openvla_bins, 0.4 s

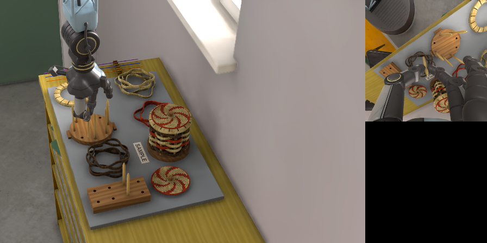R -279 -28 1730, -5 70 72, 28 -68 68, 1, tips 0 -13 175, 30 97 176, 0 11 178, -30 95 176. Base. Camera 1315, 7 -76 -65

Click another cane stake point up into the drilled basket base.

106 124 180 128 128 128 0 128 128 128 128 128 128 128 128 128 128 128 128 128 128 128
